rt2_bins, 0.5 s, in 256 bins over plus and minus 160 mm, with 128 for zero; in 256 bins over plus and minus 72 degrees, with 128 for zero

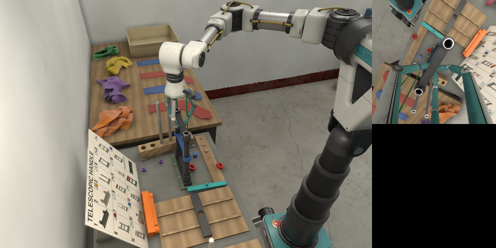R 570 -181 286, -4 1 -100, 98 17 -4, 17, tips 0 -20 199, 8 9 197, -8 10 197. Base. Camera 610 594 951, -6 -76 -65, -100 10 -2

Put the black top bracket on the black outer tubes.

0 128 129 122 128 128 127 231 128 116 131 135 135 131 122 135 130 128 128 128
